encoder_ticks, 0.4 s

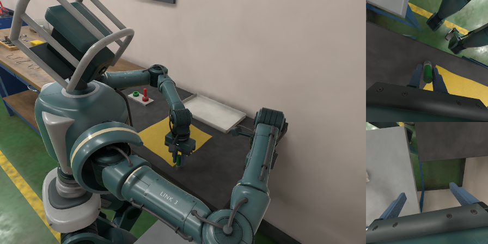R joints 91 68 -74 106 95 -106 99, 419 -346 179, 0 -1 -100, 86 50 -1, 110. L joints 88 4 -96 105 -93 84 -49, 324 -63 45, -1 0 -100, -50 86 1, 25. Torso joints 371. Base. Camera -10 -664 710, 41 72 -57, 88 -47 4
3081,2824,1204,3259,3126,838,3172,110,3050,2099,953,3239,990,3007,1486,25,371,0,0,2048

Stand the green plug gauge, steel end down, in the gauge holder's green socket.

3081,2824,1204,3259,3126,838,3172,110,3051,2099,955,3240,992,3009,1486,0,372,0,0,2048
